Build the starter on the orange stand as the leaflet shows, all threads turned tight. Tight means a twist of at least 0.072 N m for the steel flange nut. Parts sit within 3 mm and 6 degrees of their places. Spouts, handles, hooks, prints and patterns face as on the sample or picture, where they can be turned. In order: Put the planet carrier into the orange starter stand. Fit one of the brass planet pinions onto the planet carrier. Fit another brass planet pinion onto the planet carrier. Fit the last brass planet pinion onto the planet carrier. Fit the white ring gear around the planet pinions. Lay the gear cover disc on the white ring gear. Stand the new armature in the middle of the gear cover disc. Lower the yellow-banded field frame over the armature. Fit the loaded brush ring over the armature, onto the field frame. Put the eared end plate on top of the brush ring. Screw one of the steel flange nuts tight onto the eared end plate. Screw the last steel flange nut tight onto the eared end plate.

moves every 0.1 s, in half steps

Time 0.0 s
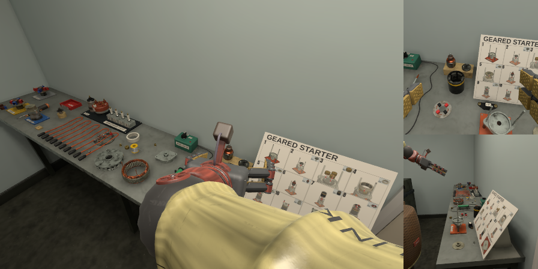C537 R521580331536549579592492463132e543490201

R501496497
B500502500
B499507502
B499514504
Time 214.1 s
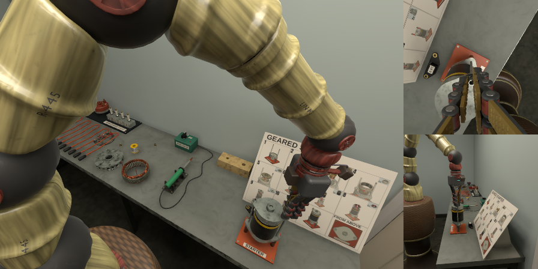C537 R566624328500600500499500400006e482499300

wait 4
R496498500
hold
hold
R497500499501500502500
hold
hold
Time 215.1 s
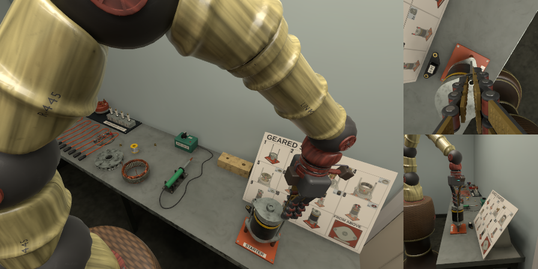C537 R566624328500600501499501400006e482499300

R497500499500544500500
R497500499500590500500
R497500499500616500500
R497500499500618500500
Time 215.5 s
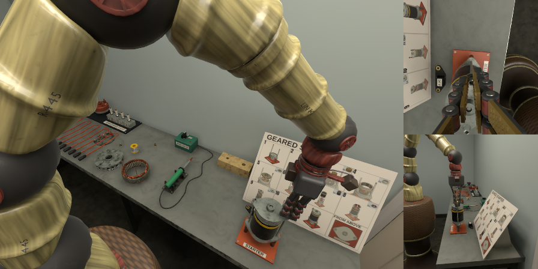C537 R566624328500600501453501412006e482499300

R497500499500618500500
R496500498500618500500
R496500498500618500500
R496500498500618500500
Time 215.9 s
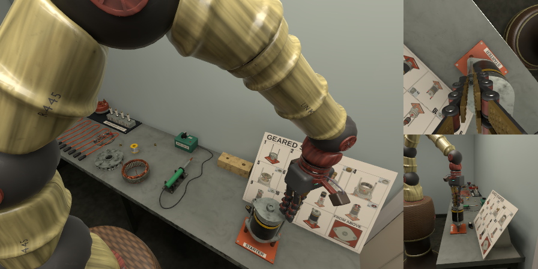C537 R566624328500600500403500474006e482499300

R496500498500618500500
R496500498500618500500
R494500499500616500500
R494500499500616500500
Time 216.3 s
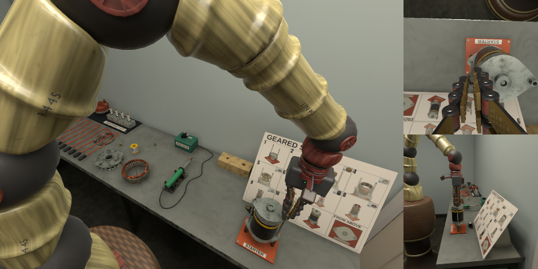C537 R566624328500600500414500552006e482499300

R494500499500618500500
R494500499501618502500
R494500499500618500500
R494500499500618500500
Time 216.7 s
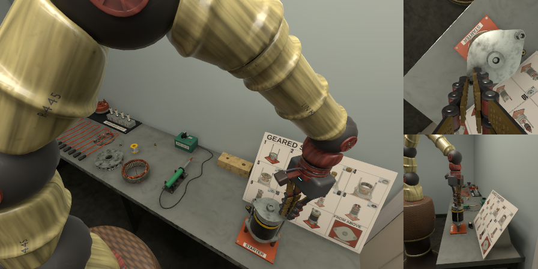C537 R566624327500600500478500598006e482499300

R493500500500618500500
R493500500500618500500
R494500502500618500500
R494500502500618500500
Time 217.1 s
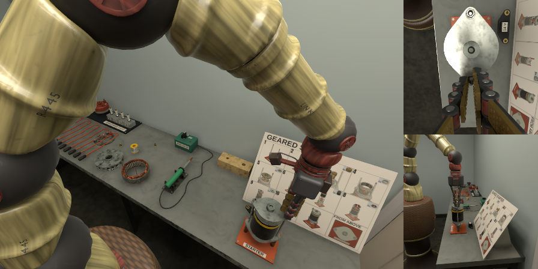C537 R566624327500600500556500583006e482499300

R494500502502618499500
R496500500502618499500
R496500500500618500500
R496500500501618502500
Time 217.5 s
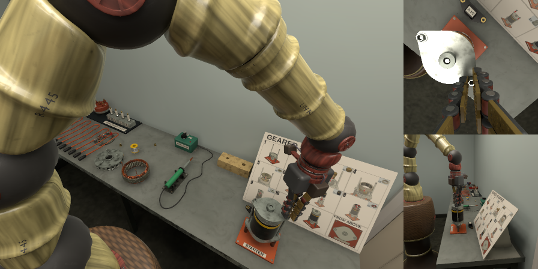C537 R566624328500600500599500516006e482499300

R496500500500618500500
R497500502500618500500
R497500502500618500500
R496500500500610500500
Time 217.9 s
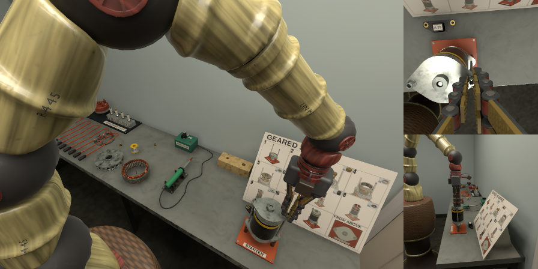C537 R566625328500600500580500439006e482499300

R496500500500572500500
R496498500500530500500
hold
hold
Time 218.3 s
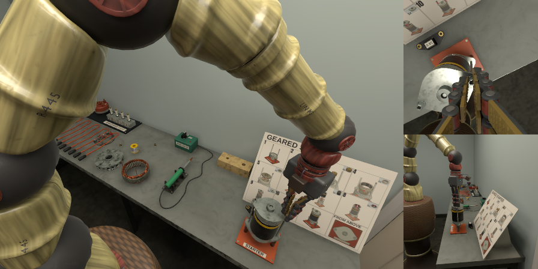C537 R566625328500600500557500418006e482499300

hold
R496498500500502500512
hold
hold
hold
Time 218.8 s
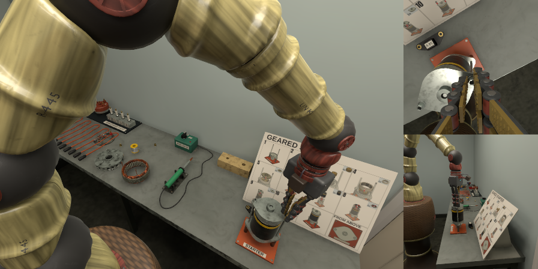C537 R566625328500600500556500417011e482499300

hold
hold
R498496497500492500500
R498496497500456500500
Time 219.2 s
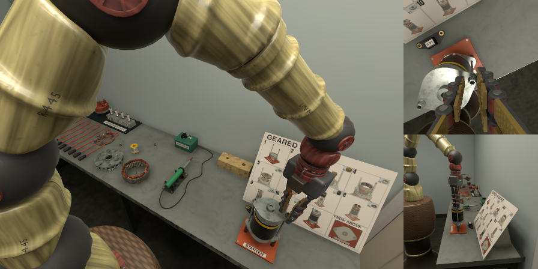C537 R566625328500600500560500420018e482499300

R497496499502414499500
R497496499502390499500
R496496498500384500500
R496496498500384500500
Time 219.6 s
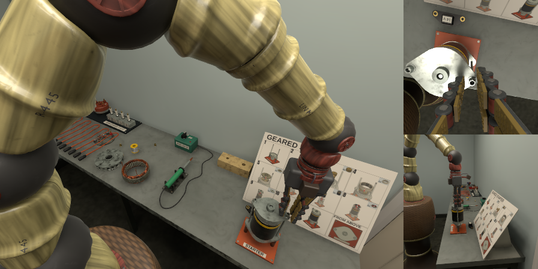C537 R565625328500600500598500482018e482499300

R496496498500384500500
R496498498500386500500
R498498497500386500500
R499496498500384500500
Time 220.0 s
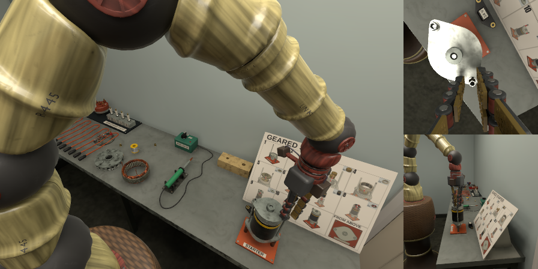C537 R566625328500600500581500558018e482499300

R499496498500384500500
R497496499500384500500
R497496499500384500500
R499496498502384499500
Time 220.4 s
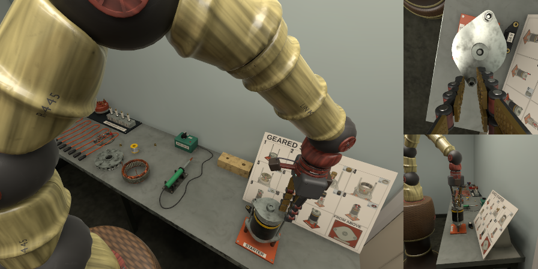C537 R566625328500600500514500599018e482499300

R499496498502386499500
R499498498500386500500
R497496499499384498500
R498498501500384500500
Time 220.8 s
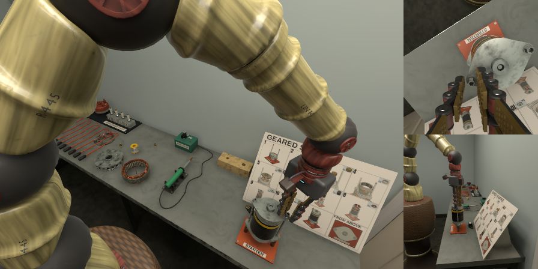C537 R566625327500600501438500579018e482499300

R498496501500384500500
R498496501500384500500
R497496499500384500500
R497496499500386500500
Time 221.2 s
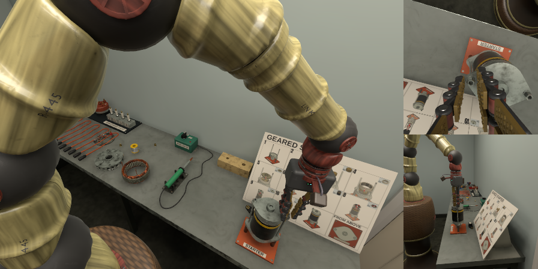C537 R566625328500600500402500520018e482499300

R497498499502386499500
R497496502502384499500
R496496500500384500500
R496496500499384498500
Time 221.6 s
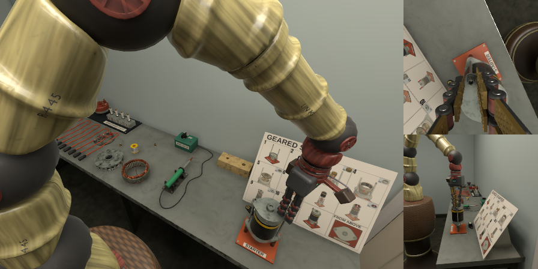C537 R566625328500600500424500435018e482499300

R497498499502392499500
R497496499502430499500
R497496499500470500500
hold
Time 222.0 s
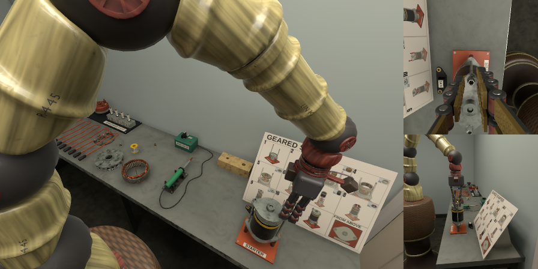C537 R566625328500600501457500410018e482499300

hold
hold
R499498498
R499500498500502500481
hold
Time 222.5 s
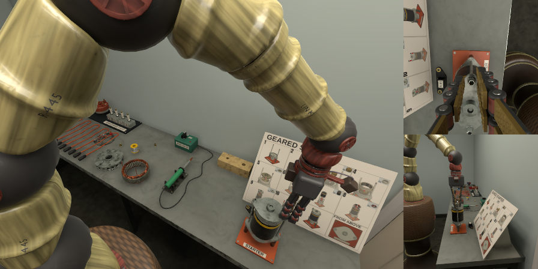C537 R566625328500600501457500410018e482500300

hold
hold
hold
hold
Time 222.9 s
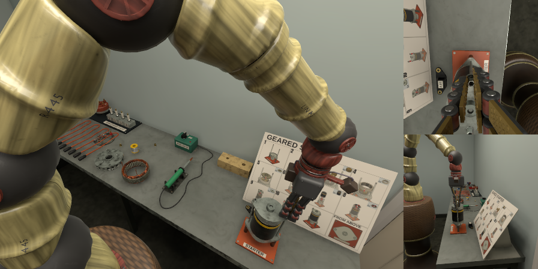C537 R566625328500600500456500410008e482500300

hold
hold
R497496499500506500500
R497496499500544500500
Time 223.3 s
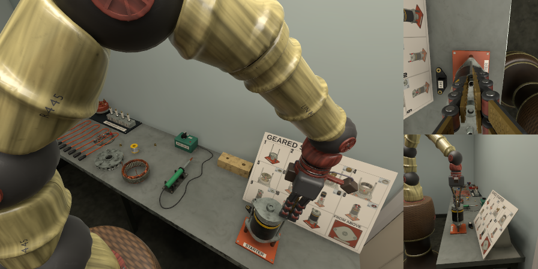C537 R566625328500600500455500411006e482500300

R497496499500586500500
R497496499500610500500
R497496499500614500500
R496496498500616500500
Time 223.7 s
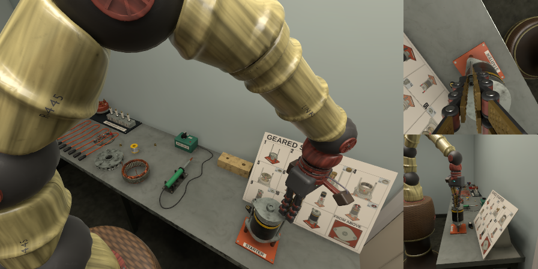C537 R566625328500600501414500449006e482500300

R496496498500616500500
R496496498500616500500
R496496498500616500500
R496496498500616500500
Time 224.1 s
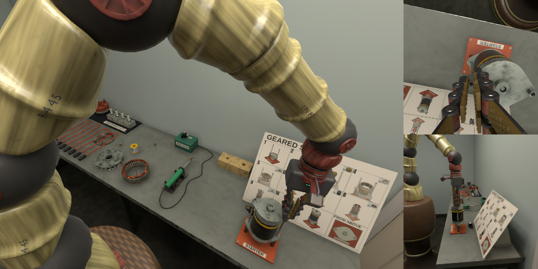C537 R566625328500600501407500537006e482499300

R496496498500614500500
R494496499500614500500
R494496499500616500500
R496496500500616500500
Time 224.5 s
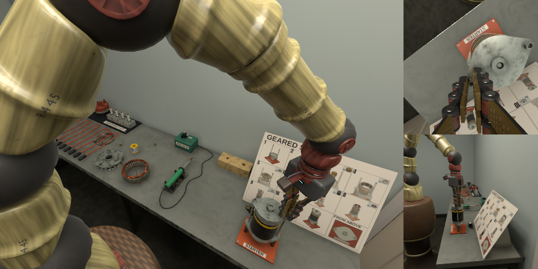C537 R566625327501600501462500592006e482499300

R496496500501616502500
R496496500501616502500
R496496500500616500500
R496496500500616500500
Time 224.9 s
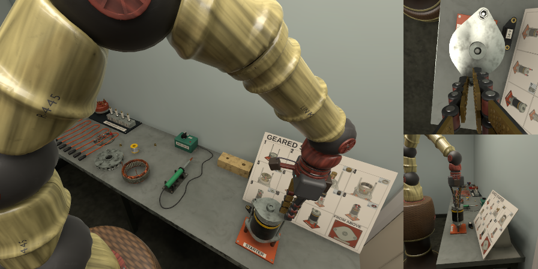C537 R566625327500600500541500591006e482499300

R496496500500616500500
R496496500500616500500
R497496502500614500500
R497496502500614500500
